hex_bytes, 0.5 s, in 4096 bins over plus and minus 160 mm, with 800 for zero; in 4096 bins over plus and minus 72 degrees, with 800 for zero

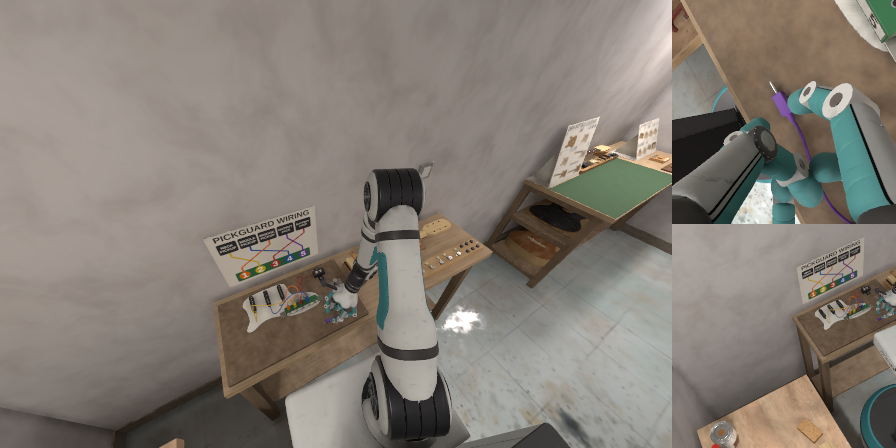R -14 847 418, -46 85 -25, 75 53 41, 39, tips 0 28 100, 19 -7 147, 16 21 108, -16 22 108, -19 -6 147. Base. Camera 1742, 0 67 75, 100 0 0

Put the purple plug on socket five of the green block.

7F684C8FD800800800C18800800800800800800800800800800800800800800800800800800
